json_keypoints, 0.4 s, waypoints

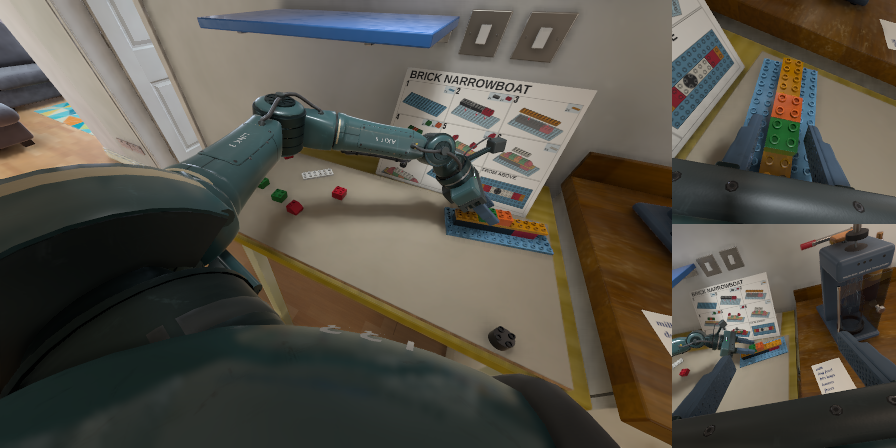R 346 -274 388, 87 33 -38, 34 -94 -5, 110. L 603 33 66, 34 -70 -63, -90 -44 0, 46. Base. Head 41 47. Camera 89 53 422, 51 45 -73, 66 -75 0
{"right": {"points": [242.3, -313.3, 432.8, 324.4, -212.7, 391.0, 368.1, -334.9, 384.5]}, "left": {"points": [561.7, 117.0, 141.4, 572.8, 18.6, 66.0, 632.2, 47.3, 66.1]}, "base": [0.0, 0.0, 0.000], "head": [0.719, 0.818]}

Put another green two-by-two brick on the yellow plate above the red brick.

{"right": {"points": [242.4, -313.2, 432.6, 324.5, -212.6, 390.8, 368.2, -334.9, 384.3]}, "left": {"points": [554.9, 125.0, 165.1, 568.6, 27.0, 89.6, 627.2, 57.3, 89.8]}, "base": [-0.2, 0.1, 0.000], "head": [0.716, 0.818]}
